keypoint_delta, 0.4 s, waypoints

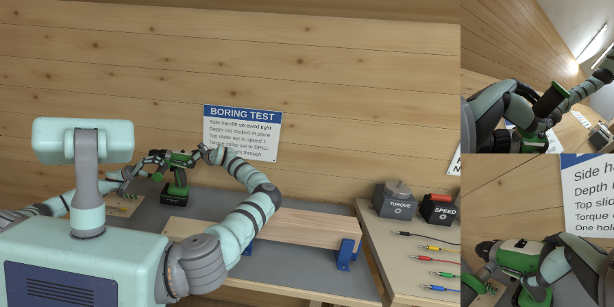R -151 558 1072, -85 52 5, 5 -1 100, 53, tips 14 9 104, 19 75 105, 5 74 105. L -236 551 971, 99 16 -3, -16 99 4, 38, tips 13 -14 104, 17 -64 105, 3 -65 105. Base. Camera 776, 2 43 90, 100 -5 0

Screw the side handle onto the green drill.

R501503500502500512499502481t498535490i498473496m499485497 L500499501499497500499507500t500497500i500503500m500504500 B500500500
